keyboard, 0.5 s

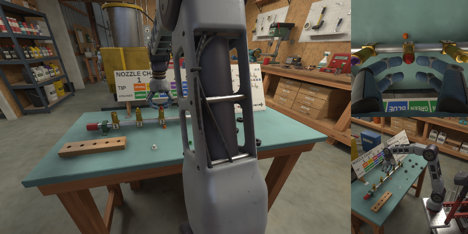R -75 271 627, -2 100 9, -98 -1 -20, 25, tips 18 -21 131, 18 20 131, -18 20 131, -18 -20 131. Base. Head -47 27. Camera 366, 0 46 89, 100 0 0

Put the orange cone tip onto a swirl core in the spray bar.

> d19 r12 s51 z2 thumb 0 -1 0 index 0 1 0 middle 0 1 0 ring 0 -2 0
